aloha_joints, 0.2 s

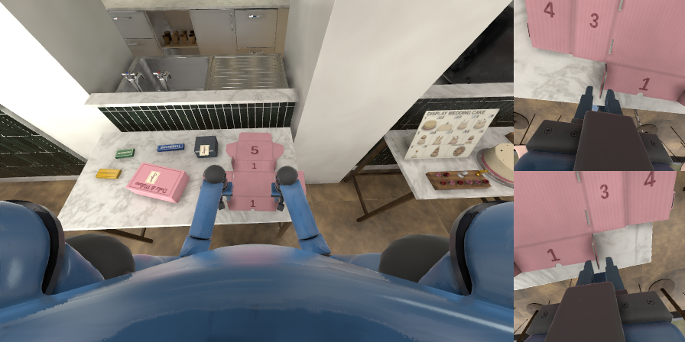R joints -19 -4 112 0 -108 21, 387 -108 97, 0 0 -100, -2 -100 0, 25. L joints -12 -5 113 0 -108 10, 392 151 96, 0 0 -100, -2 -100 0, 25. Torso joints 757. Base. Head 0 60. Camera 97 0 865, 50 0 -87, 0 -100 0
[-0.203, -0.089, 1.976, 0.003, -1.885, 0.182, 0.27, -0.339, -0.070, 1.960, -0.003, -1.889, 0.358, 0.27, 0.757, 0.000, 0.000, 0.000, 0.001, 1.052]

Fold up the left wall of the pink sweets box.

[-0.206, -0.096, 1.983, 0.003, -1.886, 0.185, 0.27, -0.343, -0.056, 1.945, -0.003, -1.889, 0.362, 0.27, 0.757, 0.000, 0.000, 0.000, -0.002, 1.051]
